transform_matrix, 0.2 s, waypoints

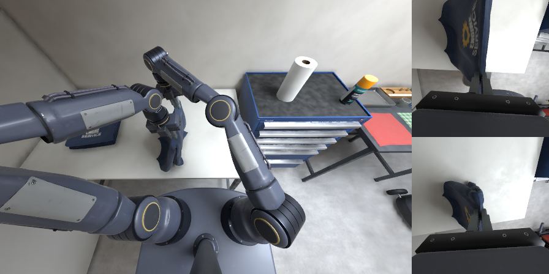R 534 141 1102, -3 -16 -99, 3 -99 16, 6. L 358 137 1102, 7 -15 -99, 3 -99 15, 5. Base. Head 0 57. Camera 43 0 1587, 54 0 -84, 0 -100 0
right matrix: 0.999 0.028 -0.034 0.534 0.022 -0.987 -0.158 0.141 -0.038 0.157 -0.987 1.102; gripper: 0.006
left matrix: 0.997 0.028 0.069 0.358 0.038 -0.988 -0.149 0.137 0.064 0.151 -0.986 1.102; gripper: 0.005
base: 0.000 0.000 0.000
head: 0.000 0.999

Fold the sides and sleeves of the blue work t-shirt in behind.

right matrix: 0.999 0.028 -0.034 0.533 0.022 -0.987 -0.157 0.141 -0.038 0.156 -0.987 1.102; gripper: 0.007
left matrix: 0.997 0.028 0.069 0.358 0.038 -0.988 -0.151 0.136 0.064 0.153 -0.986 1.102; gripper: 0.002
base: 0.000 -0.038 0.000
